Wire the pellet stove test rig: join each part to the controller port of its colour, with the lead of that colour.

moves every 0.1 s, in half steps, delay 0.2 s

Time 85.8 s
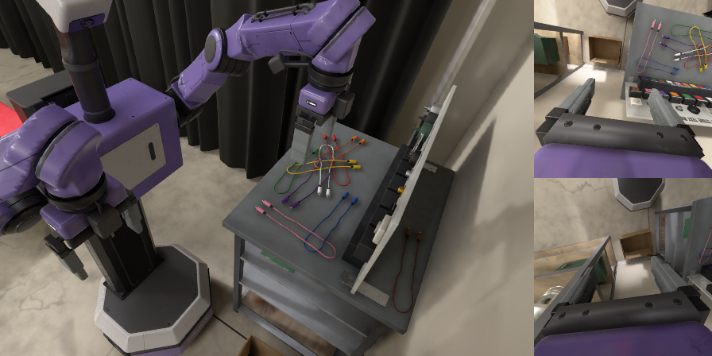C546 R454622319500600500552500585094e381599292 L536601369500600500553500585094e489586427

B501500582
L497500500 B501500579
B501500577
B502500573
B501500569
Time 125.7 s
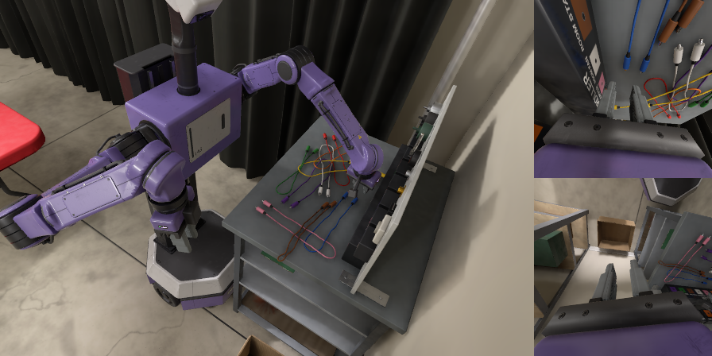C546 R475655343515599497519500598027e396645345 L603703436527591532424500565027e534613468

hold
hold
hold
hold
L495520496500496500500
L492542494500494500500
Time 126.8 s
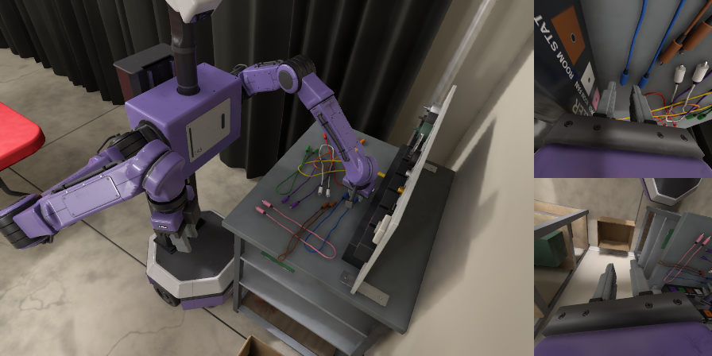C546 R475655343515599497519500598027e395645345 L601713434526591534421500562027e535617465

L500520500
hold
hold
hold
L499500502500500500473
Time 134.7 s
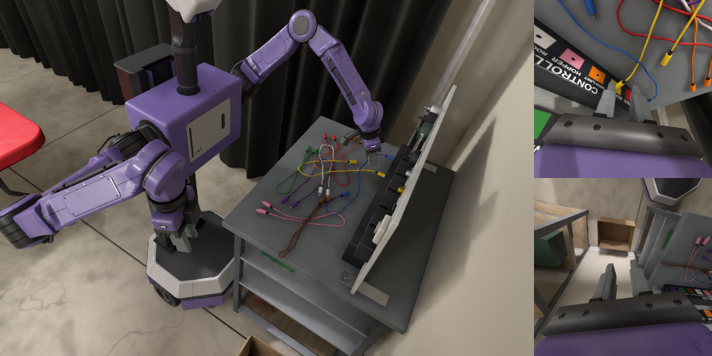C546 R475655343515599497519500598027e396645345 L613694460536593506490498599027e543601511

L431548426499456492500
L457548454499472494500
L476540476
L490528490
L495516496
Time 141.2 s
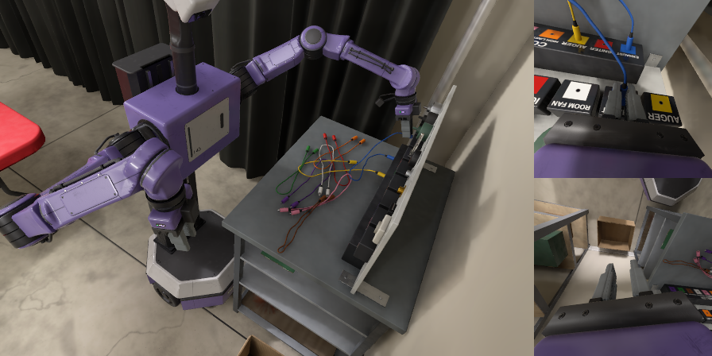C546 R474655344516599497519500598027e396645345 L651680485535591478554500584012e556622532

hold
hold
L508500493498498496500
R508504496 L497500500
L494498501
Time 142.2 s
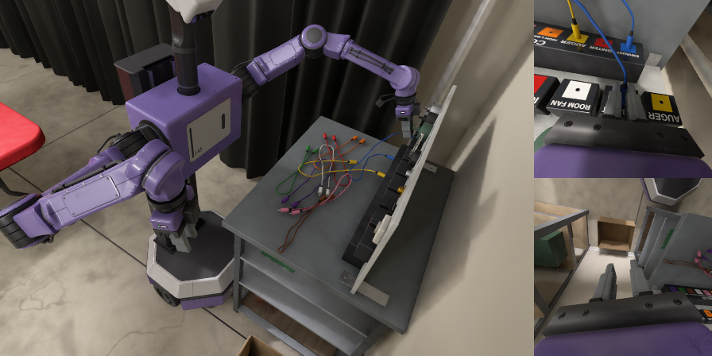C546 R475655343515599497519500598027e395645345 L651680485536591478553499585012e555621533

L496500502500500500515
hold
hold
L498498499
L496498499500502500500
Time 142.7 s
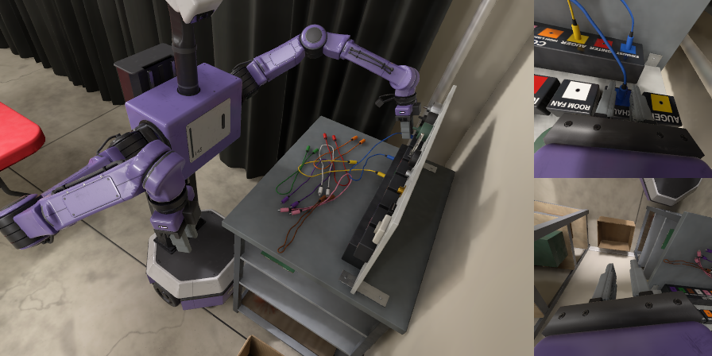C546 R475655343515599497519500598027e395645345 L650680485536591478553499585027e555621534

L478482505500504497500e486494530
L456468511501508493500
L425474495505518478500
L402494466508528463500
L397532427507532455500e447474558
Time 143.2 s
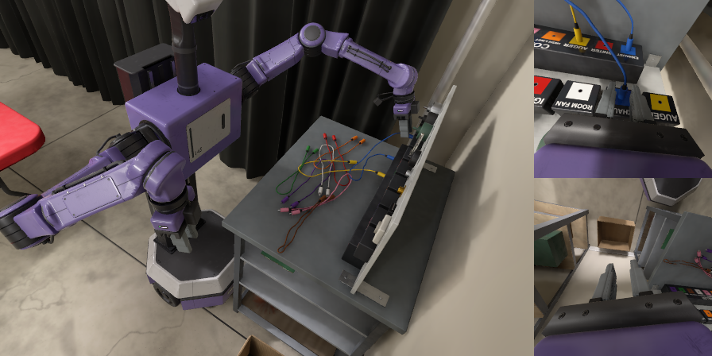C546 R475656343515599497519500598027e396645345 L648678486537590478554499584027e553620537

L406564396503528454491e467466512
L417588379496514463500e490454454
R501500498 L421598371491498475500e507444404
L412598372486474492500e517448371
L404592373481452505500
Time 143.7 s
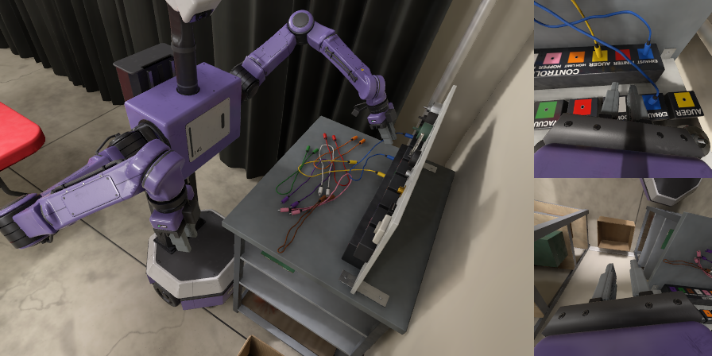C546 R475655343515599497519500598027e395645345 L631683474556579474563480575018e545614545

L396578383474430517500
L393562393467412525500
L389542402462400529500
L383528406461394527500e472480358
L373514403460392525500e456482361
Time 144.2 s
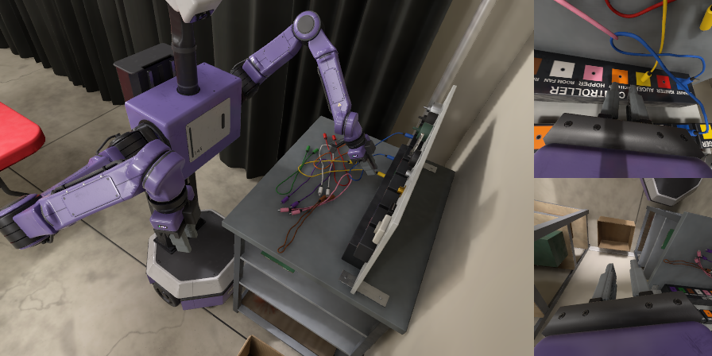C546 R475655343515599497519500598027e395645345 L614699451561577483538491592018e548606519

L366506399463390522500e446486365
L356498395468396521500e441492372
L353492392475404521500e442502380
L350490390485416526500e440510389
L350490387489428530500e435518392
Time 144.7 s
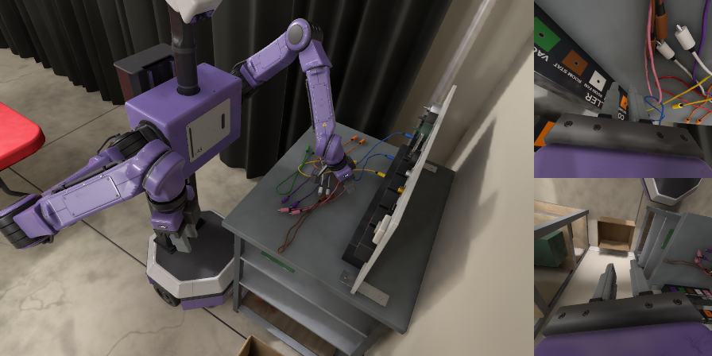C546 R475655343515599497519500598027e396645345 L591703433553585503469516594018e540602492

L350492387493438535500e446530401
L353496386496448538500e461540411
L370508400498460534500e478550424
L395518417501470531500
L429524444500482523500
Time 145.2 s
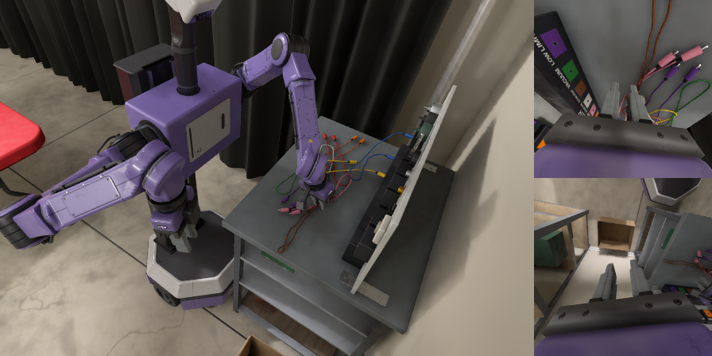C546 R475655343515599497519500598027e396645345 L563701411531593518426512566018e529606471

L458524467499490514500
L480520484
L491514495499498504500
L498508499
hold
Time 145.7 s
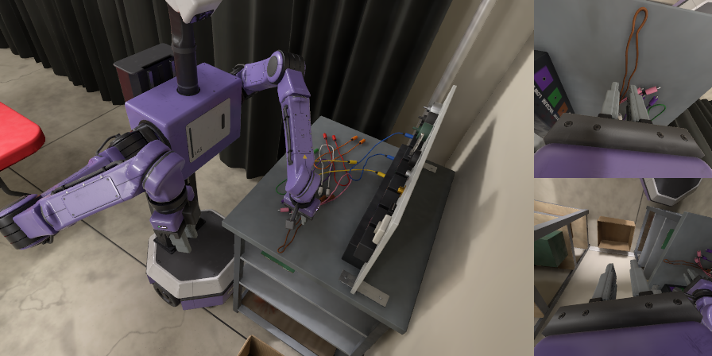C546 R475655343515599497519500598027e395645345 L548705400515597521417500556018e527613462

hold
hold
hold
L498522499
L498544496
L497566495
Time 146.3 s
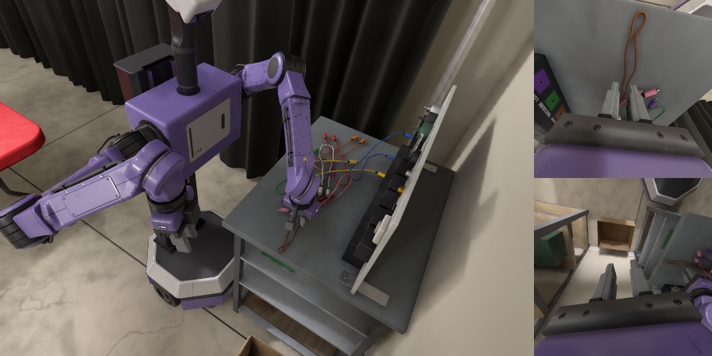C546 R475655343515599497519500598027e395645345 L548706400514597521417500555018e527614462

L498572493e509538476
L498566496
L498552499
L500534500
L500520500
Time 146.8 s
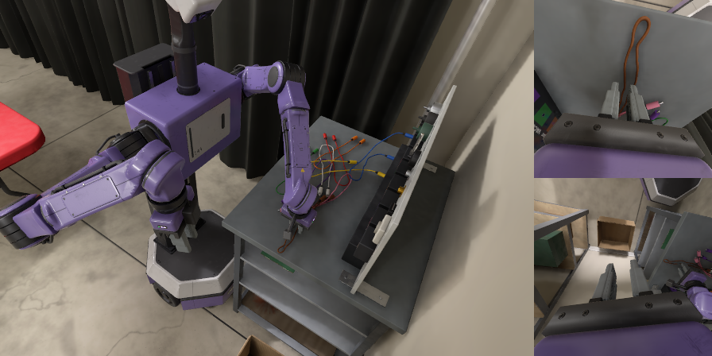C546 R475655343515599497519500598027e395645345 L547716399513597521417499555018e528619458

hold
L500506500500500500482
hold
hold
hold
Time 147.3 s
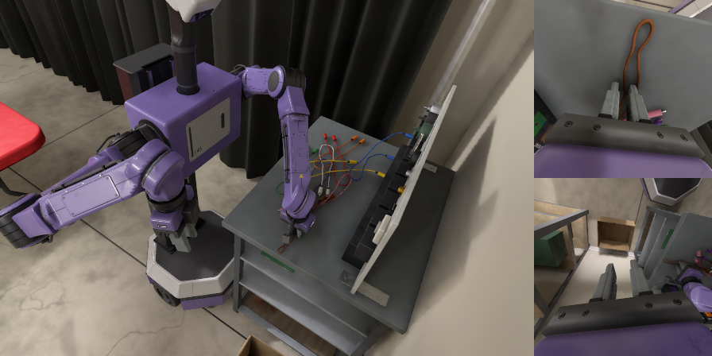C546 R475655343515599497519500598027e395645345 L547720399514597521417500555010e529622457

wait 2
L504478495493496505500
L509450489484494510500
L515418474471486518500
L517400455459480523500e545460563
L521410428448472528500e548480556
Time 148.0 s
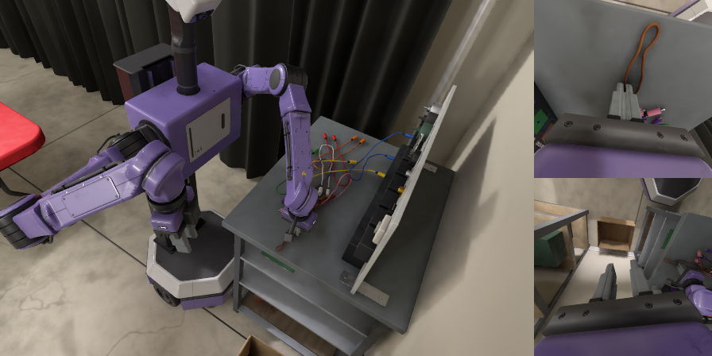C546 R475656343515599497519500598027e395645345 L548717398511598517416500554002e529620459

L525436400438464530500e542498538
L526482386435462528500
L526524383435462525500
L521556402442470518500
L518570425450478514500
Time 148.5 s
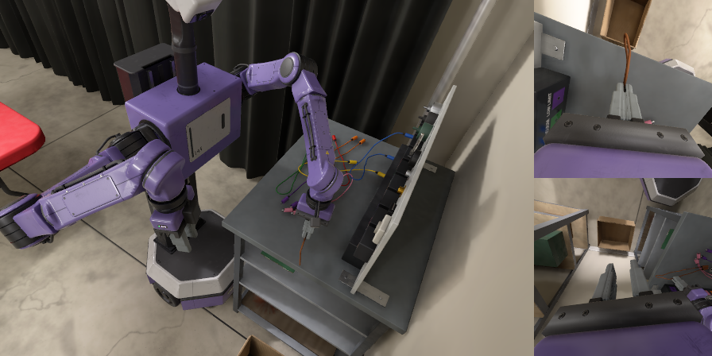C546 R475655343515599497519500598027e395645345 L552705380492597479406500534002e538618467

L513564451464486510500
L509550472475492506500
L504534485
L501520493492498501500
hold
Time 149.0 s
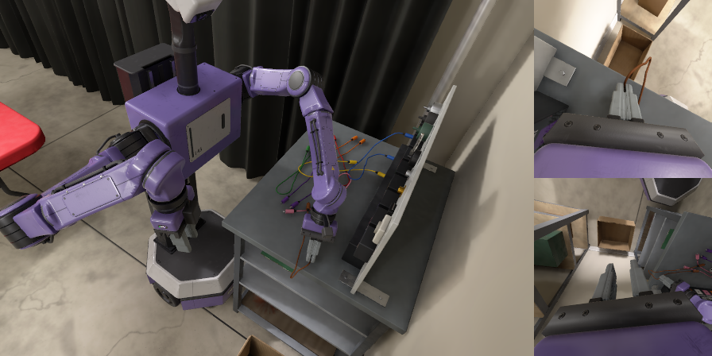C546 R475655343515599497519500598027e395645345 L555715370489589456403499524002e544626467

hold
L500502500
hold
hold
hold
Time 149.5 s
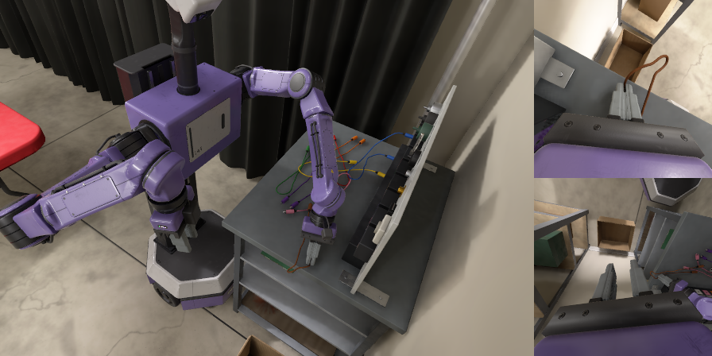C546 R475655343515599497519500598027e395645345 L555717370489588453403500523002e545628467

L500500500500500500525
hold
hold
L500484503501500498500
L501458506
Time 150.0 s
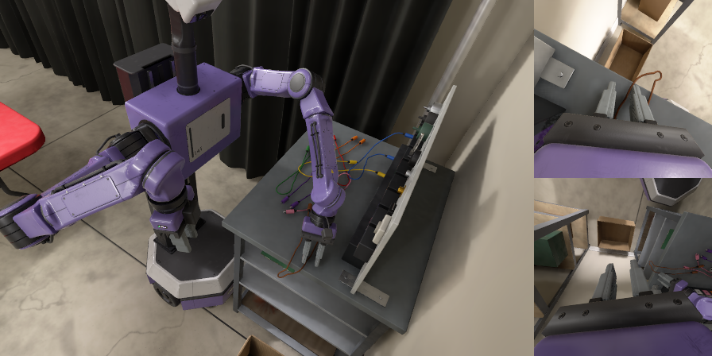C546 R475655343515599497519500598027e395645345 L555717370489588453403500523027e545628467

L505426522508502496500
L514400544518506494500e487438533
L526402584531514489500
L539422622544522483500
L548448655557528479500
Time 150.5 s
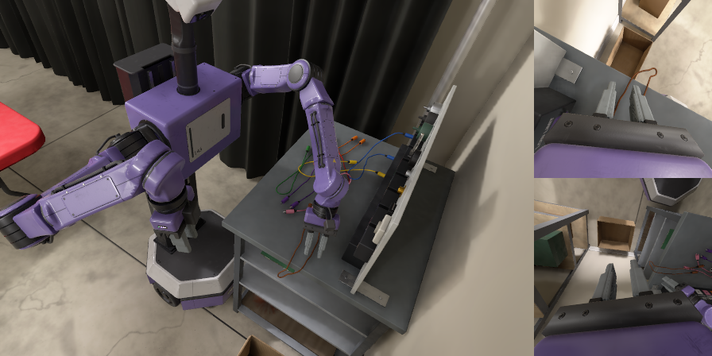C546 R475655343515599497519500598027e395645345 L556706373490590458403501525027e543622469

L553468675568530475500
L555482679582528468500
L551492675594524462500
L542508647591516462500
L532526612577510467500
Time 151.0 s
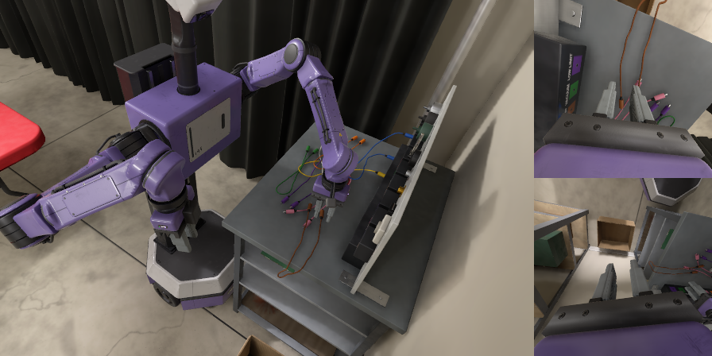C546 R475655343515599497519500598027e395645345 L565698402501600496409503542027e539610476

L521536570554504476500
L513536538532502485500
L507528521
L503518510508500496500
L499512504
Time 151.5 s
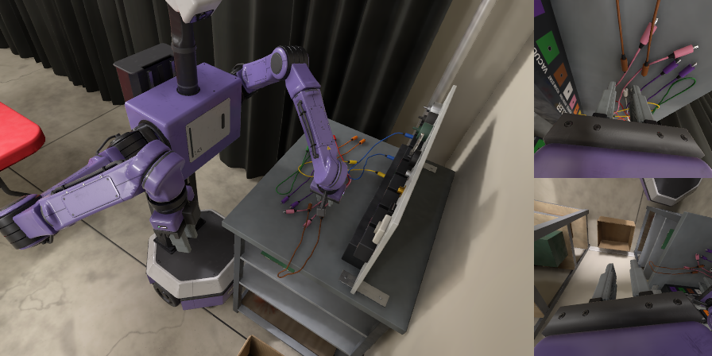C546 R475655343515599497519500598027e395645345 L570703420519591536412500548027e529611466

hold
L500502500
hold
hold
L482516506
L464532513
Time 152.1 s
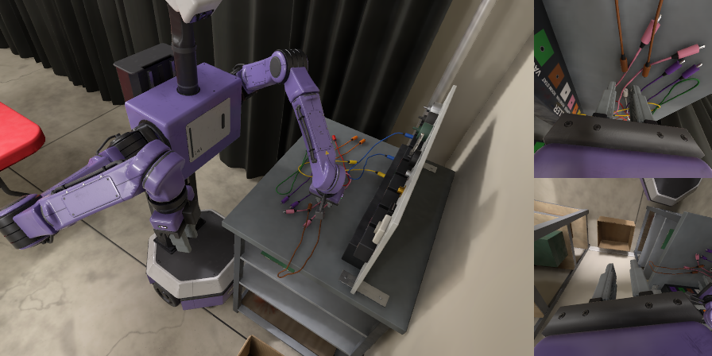C546 R475655343515599497519500598027e395645345 L570704420520590538412500548027e529612465

L444554519498500499500
L439562523
L450562519
L470556512
L488540506
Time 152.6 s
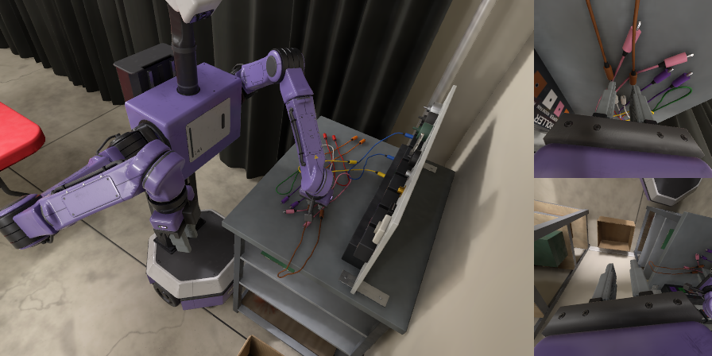C546 R475655343515599497519500598027e395645345 L562712423521590537412500548027e526611464

L496526502
hold
hold
hold
L500500500500500500473
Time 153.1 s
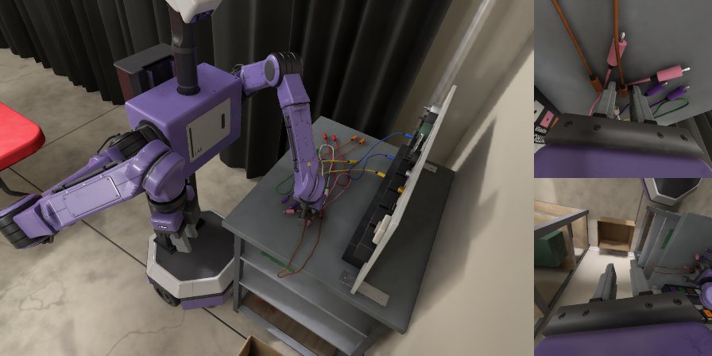C546 R475655343515599497519500598027e395645345 L560718424521590537412500547027e525613462

hold
hold
hold
hold
hold
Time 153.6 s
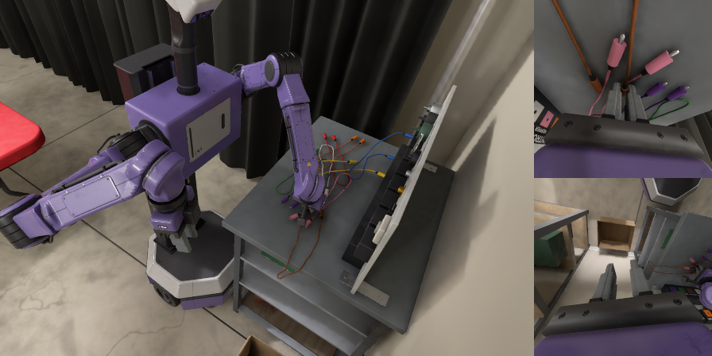C546 R475655343515599497519500598027e395645345 L560718424521590537412500547012e525613462

hold
L502474501500502500500
L503446502498506503500e501468531
L511410506491524508500e508440565
L521392509484544513500e522428599
L536408513480576520500e549434622
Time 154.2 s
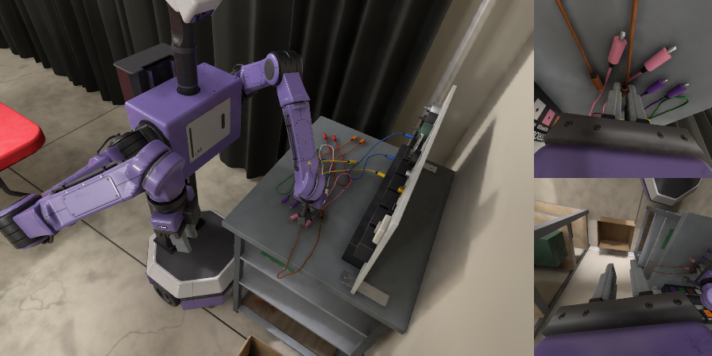C546 R475655343515599497519500598027e395645345 L560716424521591537412500548012e525611463

L549440513479602524500e573460634
L559476509486622517500e582488618
L567500499495632503500e577508596
L569510490500636484500e559514574
L565512482499634472500e546514564
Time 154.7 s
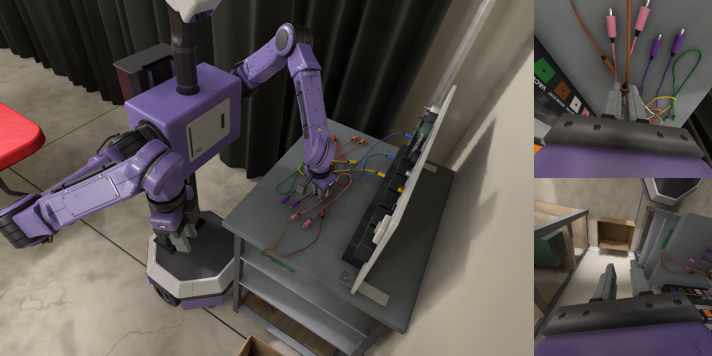C546 R475655343515599497519500598027e395645345 L567701426522596516444499583012e534601483

L566514478497630465500e546520562
L567520474495620468500e551530561
L564532471494592475500e552540541
L558542472497562485500e546546519
L544538476497534490500
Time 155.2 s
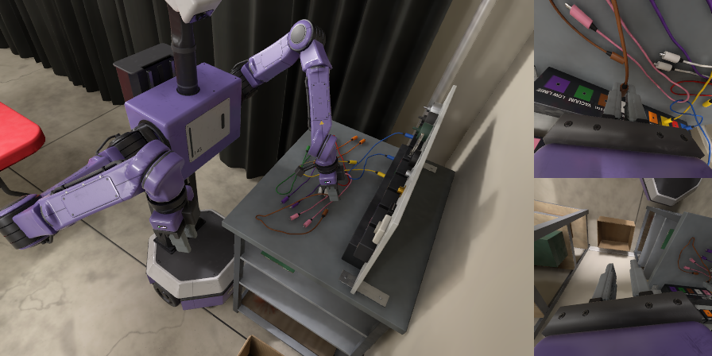C546 R475655343515599497519500598027e395645345 L579703423538592488527501596012e545605497

L531530484
L519518489
L511510496
hold
hold
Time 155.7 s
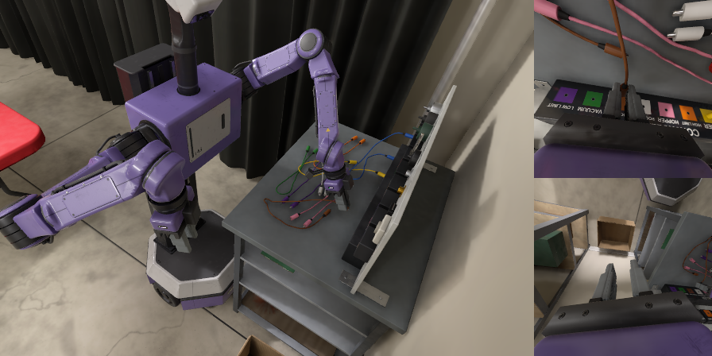C546 R475655343515599497519500598027e395645345 L588710419540588475553500585012e551611498

hold
hold
L519500489
L536502477
L548502472502500501500
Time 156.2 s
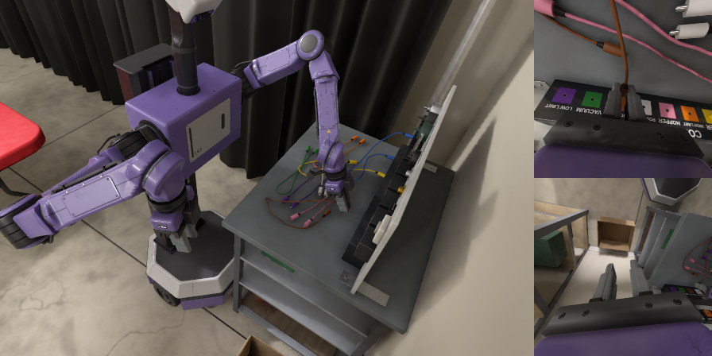C546 R475655343515599497519500598027e395645345 L589710418540588475553500585012e551612498

L545502472
L540500475500500500500
L535500479498500499500e513524490
L529500482497500498500e512520491
L527500485498500496500e509518492
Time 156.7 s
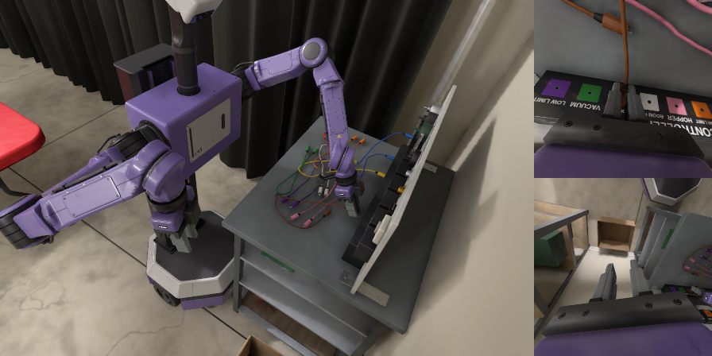C546 R475655343515599497519500598027e396645345 L596711414539589476553500585012e554616495

L524502486
L524502486498500496500
hold
hold
hold
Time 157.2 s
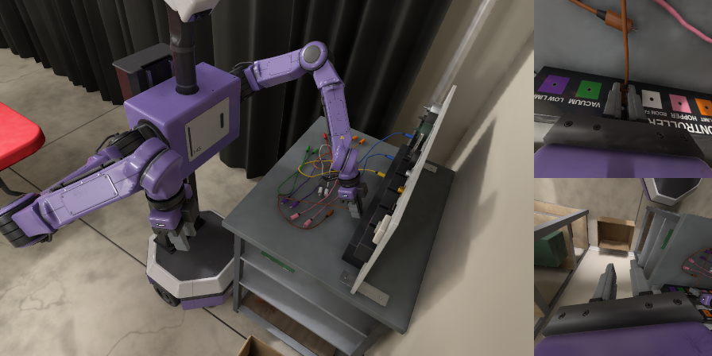C546 R474655344516599497519500598027e395645345 L598710412539589476553499585012e555619494

hold
L509502495497500498500
L499500502498500499500
L496500505
hold
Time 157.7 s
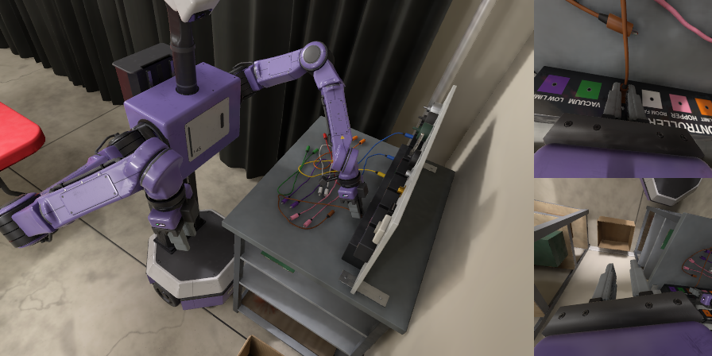C546 R474655344516599497519500598027e396645345 L598710412539589476553499585012e555619494

hold
L496500502
hold
hold
L496500502500500503515
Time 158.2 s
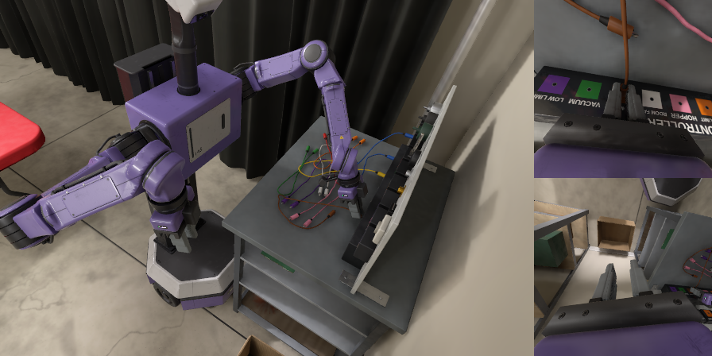C546 R475655343515599497519500598027e395645345 L598710412540588475553500585012e554618494

hold
L498498503
L489482507500498500500
L476460514498494499500
L464434520494474495500e460440515
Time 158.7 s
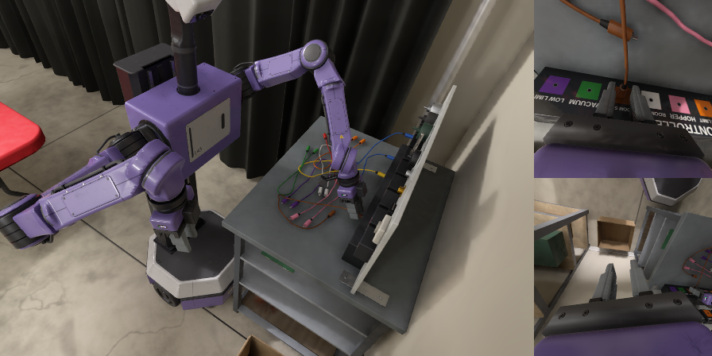C546 R475655343515599497519500598027e395645345 L597710413539589475553500585027e554618495

L457418522489448494500
L468432515484418495500
L483460505480396500500e427454427
L488484503480380510500e442480416
L481494505481372518500e456498420
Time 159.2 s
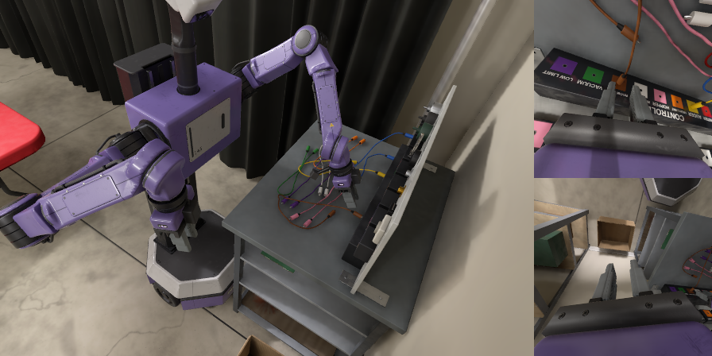C546 R475655343515599497519500598027e396645345 L591699416547586482528505596027e547608495

L463490514491366521500e459510419
L446486524505364522500e460520412
L444502522516388518500e468534414
L452530516519418515500e483544425
L469548511515452510500e496544446
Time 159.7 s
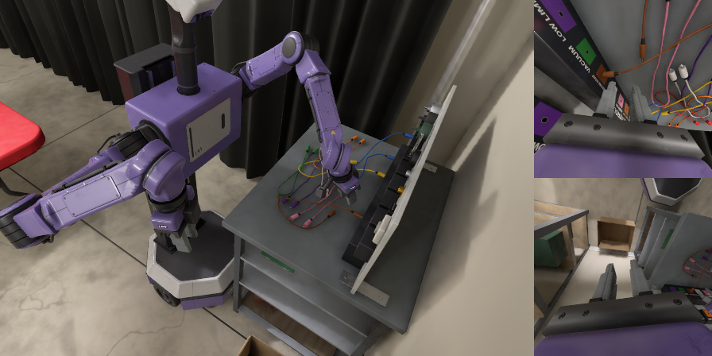C546 R475655343515599497519500598027e396645345 L586697419539591515446509584027e537606480

L485546506
L493532505
L498518503
hold
hold
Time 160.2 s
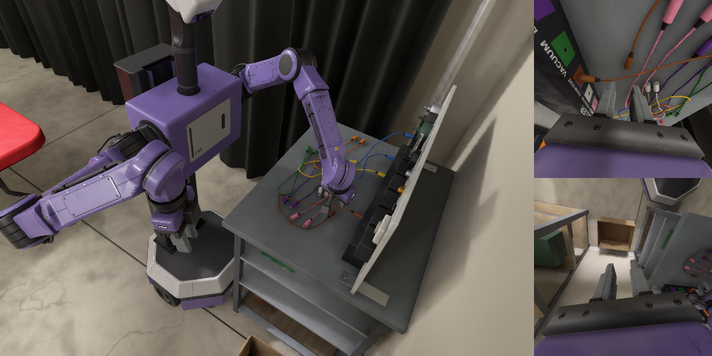C546 R475655343515599497519500598027e395645345 L581703420528591532424500565027e535613469

L500502500
hold
hold
L492520497500502500500
L488542493500504500500
L483566489501506498500
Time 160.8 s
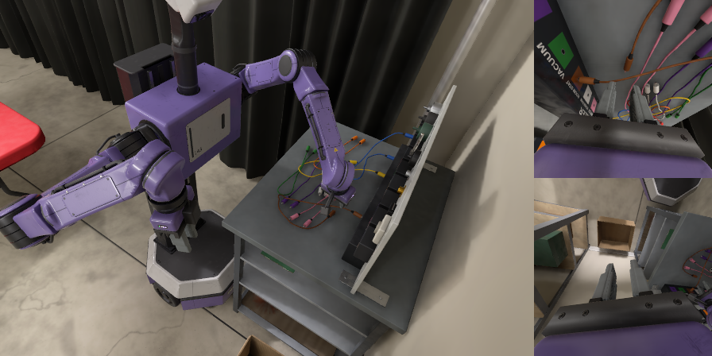C546 R475655343515599497519500598027e395645345 L581704420528591532424500566027e535613469

L481574488501508498500
L486568492e505530478
L491552495
L497534498
L498520499
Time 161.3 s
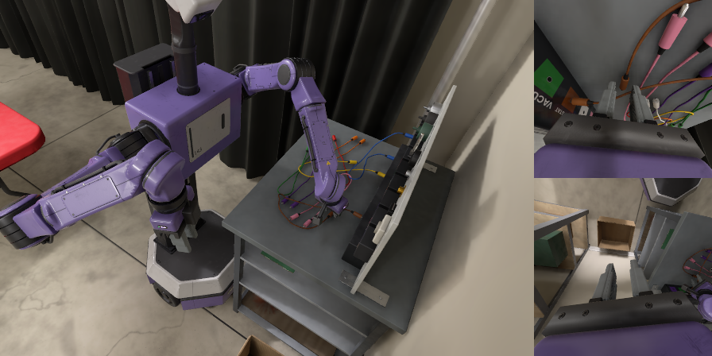C546 R475655343515599497519500598027e395645345 L578716419529590532427500568027e535618465

hold
hold
L500502500
L500502500499500502473
hold
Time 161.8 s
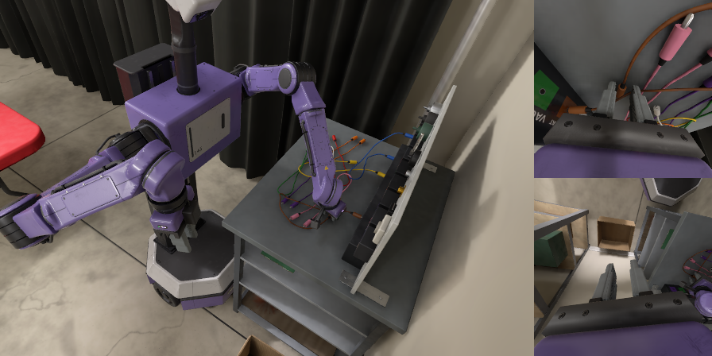C546 R475655343515599497519500598027e395645345 L578719418530590532427500569027e536620464

hold
hold
hold
hold
L500472500500502500500
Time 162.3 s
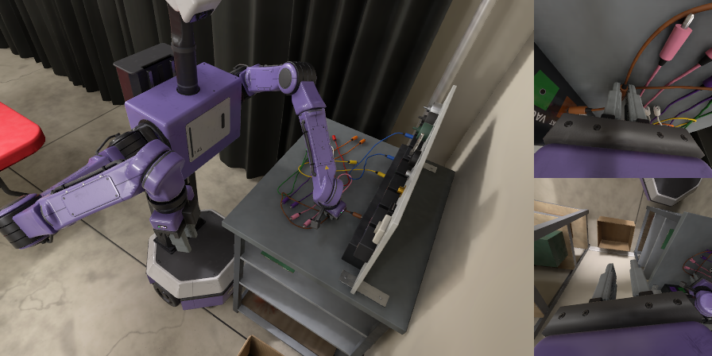C546 R475655343515599497519500598027e395645345 L578719418529590531427500569012e536620464

L498440499499506502500
L496394489495516503500e489442543
L489364476493530509500e493432558
L474360449489562517500e504438569
L462370422487596523500e517456569
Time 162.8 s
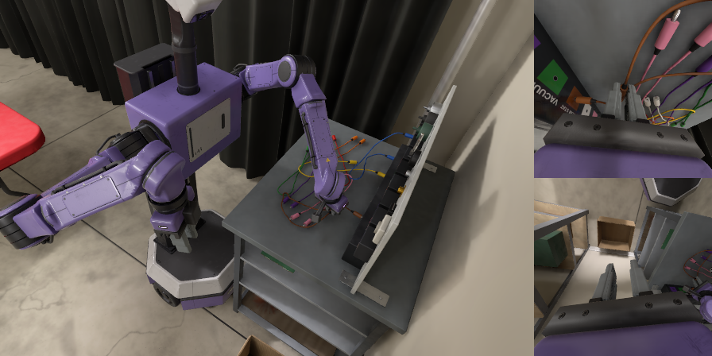C546 R475655343515599497519500598027e395645345 L578710417530591529430500572012e535616466

L449386391489624517500e520478549
L444398367492638507500e517498524
L444412351495640491500e508510496
L447426344496634479500e501520476
L467450357496610476500e501532463
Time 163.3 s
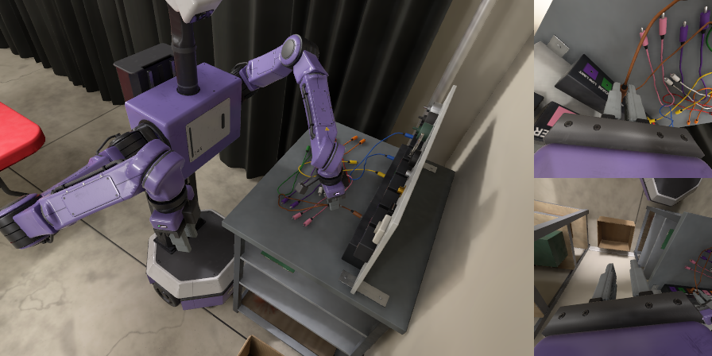C546 R475655343515599497519500598027e395645345 L570687400530595502490501599012e537608477

L490472377496582479500
L510492413497550488500
L521502445498528493500
L519506469498512496500
L514506486
